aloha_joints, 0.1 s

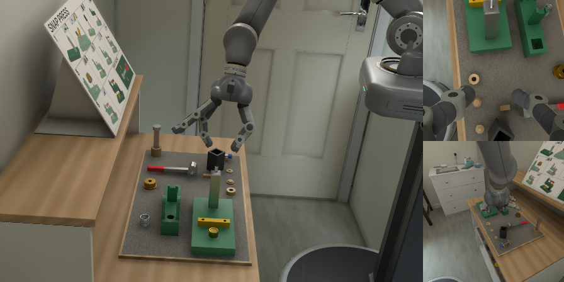R joints 19 42 37 119 2 21 -2, 520 231 906, 4 45 -89, 100 -2 4, 48, tips 0 -37 176, 30 122 159, 0 35 178, -30 124 157. Torso joints 812. Camera 389 1464 1546, 11 -88 -46, -98 -17 7
[0.326, 0.739, 0.650, 2.079, 0.033, 0.362, -0.041, 0.31, 0.000, -0.037, 0.176, 0.030, 0.122, 0.159, 0.000, 0.035, 0.178, -0.030, 0.124, 0.157, 0.812]

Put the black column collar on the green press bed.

[0.435, 0.771, 0.688, 2.136, 0.116, 0.239, -0.013, 0.31, 0.000, -0.037, 0.175, 0.030, 0.125, 0.157, 0.000, 0.035, 0.178, -0.030, 0.124, 0.157, 0.812]
